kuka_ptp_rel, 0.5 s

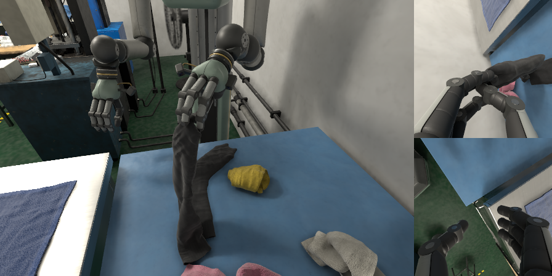R joints 1 2 -14 110 -9 -88 15, 525 -126 982, 37 6 -93, 92 14 37, 50, tips 0 -35 145, 23 32 146, 0 33 147, -23 33 146. L joints -1 2 5 119 -21 -54 15, 629 217 1134, 88 -12 -46, -46 3 -89, 0, tips 0 -2 140, 23 8 141, 0 -16 149, -23 11 141. Torso joints 936. Base. Camera 959 381 1378, -73 -28 -62, -34 94 -2

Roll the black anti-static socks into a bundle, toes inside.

R: GRIP(50.0)
L: PTP_REL {A1 -4.79, A2 -0.04, A3 -1.16, A4 1.83, A5 2.25, A6 2.04, A7 -1.98}
L: GRIP(0.5)
